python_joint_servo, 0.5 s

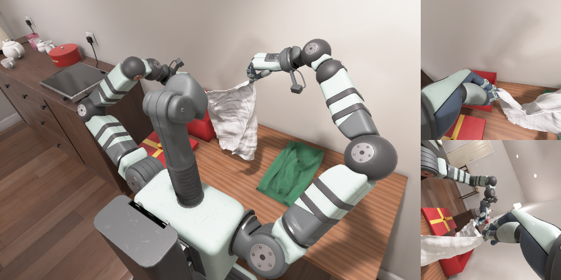R joints 141 28 67 79 -10 -59 -64, 431 41 427, 12 53 -84, -32 82 47, 0, tips 11 39 105, 18 41 105, 3 43 107, -10 38 103. L joints 165 67 69 116 83 -19 13, 429 274 323, 27 -62 -74, -83 -54 15, 0, tips 13 -38 104, 18 -43 106, 4 -39 106, -10 -38 103. Torso joints 582. Base. Camera -204 -329 863, 54 50 -67, 59 -80 -11
right.servo_j([2.463, 0.483, 1.178, 1.381, -0.173, -1.029, -1.116])
right.gripper.move(0.000)
right.move_thumb(0.011, 0.039, 0.105)
right.move_index(0.018, 0.041, 0.105)
right.move_middle(0.003, 0.043, 0.107)
right.move_ring(-0.010, 0.038, 0.103)
left.servo_j([2.872, 1.170, 1.212, 2.019, 1.454, -0.324, 0.226])
left.gripper.move(0.000)
left.move_thumb(0.013, -0.038, 0.104)
left.move_index(0.018, -0.043, 0.106)
left.move_middle(0.004, -0.039, 0.106)
left.move_ring(-0.010, -0.038, 0.103)
torso.move(0.582)
base.move(0.000, 0.000, 0.000)

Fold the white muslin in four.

right.servo_j([2.405, 0.488, 1.174, 1.353, -0.246, -1.147, -1.196])
right.move_thumb(0.018, 0.071, 0.086)
right.move_index(0.016, 0.022, 0.095)
right.move_middle(0.004, 0.029, 0.100)
right.move_ring(-0.010, 0.039, 0.102)
left.servo_j([2.907, 1.121, 1.209, 1.901, 1.474, -0.364, 0.025])
left.move_thumb(0.017, -0.067, 0.087)
left.move_index(0.016, -0.024, 0.096)
left.move_middle(0.004, -0.028, 0.100)
